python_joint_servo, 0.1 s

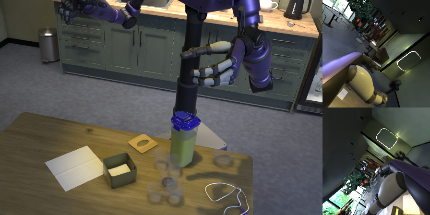R joints 18 21 -12 112 92 -48 40, 684 -71 1410, -20 98 6, 98 19 6, 168, tips 26 -19 216, 37 182 218, 7 183 219, -22 184 213, -49 181 180. L joints -11 21 50 139 41 -62 85, 592 715 1423, 91 -36 -18, -35 -93 8, 116, tips 27 -10 218, 41 -153 220, 11 -152 219, -18 -71 116, -37 -69 105. Torso joints 739. Camera 1333 1605 1994, -47 -68 -56, -84 53 7
right.servo_j([0.309, 0.367, -0.211, 1.961, 1.611, -0.836, 0.690])
right.gripper.move(0.168)
right.move_thumb(0.026, -0.019, 0.216)
right.move_index(0.037, 0.182, 0.218)
right.move_middle(0.007, 0.183, 0.219)
right.move_ring(-0.022, 0.184, 0.213)
right.move_little(-0.049, 0.181, 0.180)
left.servo_j([-0.186, 0.362, 0.874, 2.418, 0.707, -1.088, 1.485])
left.gripper.move(0.116)
left.move_thumb(0.027, -0.010, 0.218)
left.move_index(0.041, -0.153, 0.220)
left.move_middle(0.011, -0.152, 0.219)
left.move_ring(-0.018, -0.071, 0.116)
left.move_little(-0.037, -0.069, 0.105)
torso.move(0.739)

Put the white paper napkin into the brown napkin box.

right.servo_j([0.310, 0.366, -0.210, 1.958, 1.616, -0.838, 0.686])
right.move_thumb(0.026, -0.018, 0.216)
left.servo_j([-0.100, 0.382, 0.719, 2.414, 0.499, -1.188, 1.542])
left.gripper.move(0.111)
left.move_thumb(0.027, -0.013, 0.218)
left.move_index(0.041, -0.150, 0.219)
left.move_middle(0.011, -0.150, 0.219)
left.move_little(-0.037, -0.069, 0.104)
